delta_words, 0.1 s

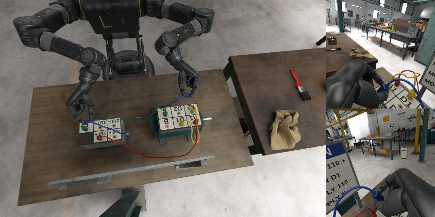R -248 598 178, 27 66 -70, -85 -19 -50, 4, tips 16 33 124, 16 60 125, 7 44 66, -10 42 59, -22 40 54. L 141 609 301, 2 65 -76, -97 20 16, 5, tips 15 -32 124, 16 -59 126, 7 -44 67, -10 -42 59, -22 -41 54. Base. Camera 1647, 6 93 36, 100 -6 0

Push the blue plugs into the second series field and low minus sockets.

R right 8 down 36 near 4 tipnear 4 cw 7 tipright 7 close 4t501505499i501495499m500500500r500500500l500500500 L left 16 up 8 near 29 tipnear 5 ccw 6 tipleft 6 close 4t501493498i500507499m500500500r500500500l500500500 B500500500
